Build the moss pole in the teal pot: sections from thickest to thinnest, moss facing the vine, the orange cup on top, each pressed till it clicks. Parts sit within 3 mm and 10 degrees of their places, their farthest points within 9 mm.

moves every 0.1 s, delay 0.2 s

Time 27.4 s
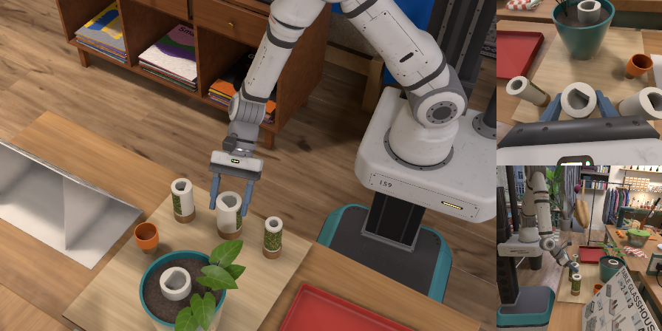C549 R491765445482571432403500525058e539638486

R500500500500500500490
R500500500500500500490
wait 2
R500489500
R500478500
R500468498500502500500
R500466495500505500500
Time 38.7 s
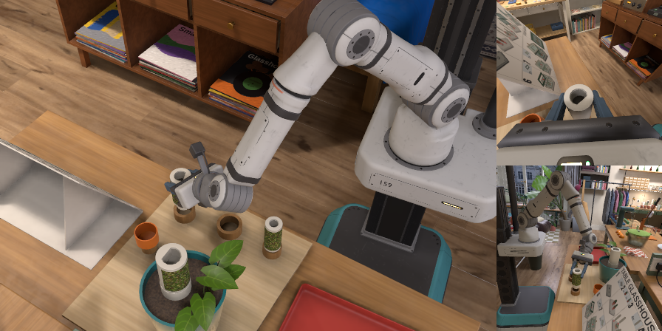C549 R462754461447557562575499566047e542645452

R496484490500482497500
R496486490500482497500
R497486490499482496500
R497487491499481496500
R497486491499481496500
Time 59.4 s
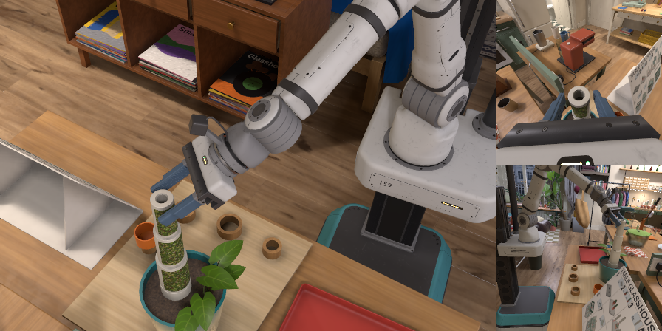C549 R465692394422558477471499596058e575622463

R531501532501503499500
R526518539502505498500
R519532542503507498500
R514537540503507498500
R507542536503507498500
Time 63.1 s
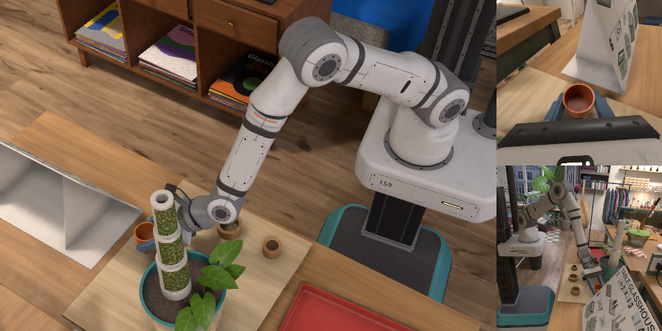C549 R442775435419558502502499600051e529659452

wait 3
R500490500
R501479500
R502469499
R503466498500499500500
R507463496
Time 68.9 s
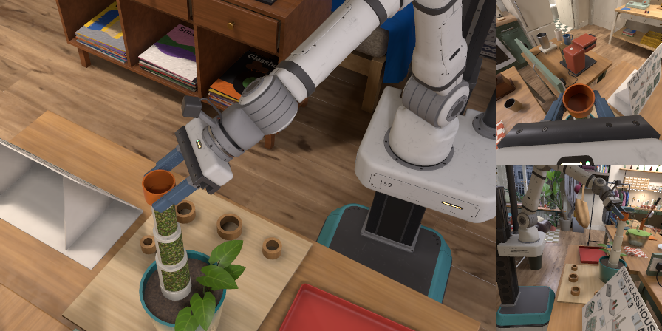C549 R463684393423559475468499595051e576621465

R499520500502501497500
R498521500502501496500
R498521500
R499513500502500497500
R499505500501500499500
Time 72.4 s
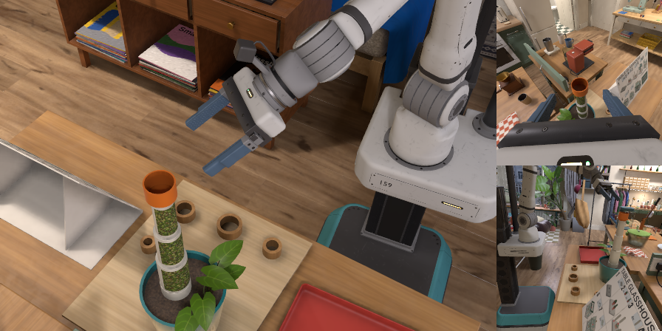C549 R482665399423559475468499595090e593615478

done
